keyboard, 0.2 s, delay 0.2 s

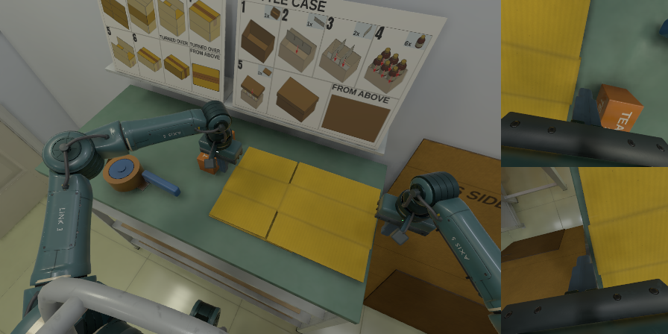R 343 633 242, 0 100 -1, -91 0 42, 0. L -90 632 442, -1 100 -1, -91 -1 42, 0. Base. Camera 679, -1 82 57, 100 1 0

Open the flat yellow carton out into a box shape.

R> a1 f6 L> f10
